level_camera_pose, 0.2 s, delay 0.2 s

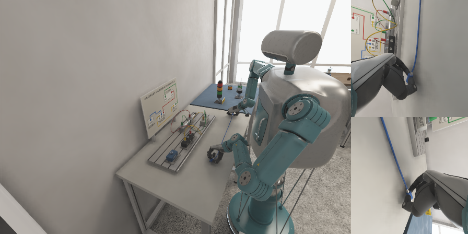R 438 735 1250, 18 84 51, -94 0 33, 2, tips 17 34 106, 18 58 107, 7 43 65. L 150 735 722, -46 84 -28, 52 0 -86, 2, tips 18 -34 106, 18 -58 107, 6 -45 64. Base. Camera 1589, -4 49 87, 100 9 0
R610684563518584551406500533002t500500500i500500500m500500500 L537684430454584472552500414002t500500500i500500500m500500500 B500500500

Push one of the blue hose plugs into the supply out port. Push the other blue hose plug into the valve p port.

R605675560512588545409491541000t501507497i502494497m500501499 L534674431460589479557506418000t500493496i501506497m500500499
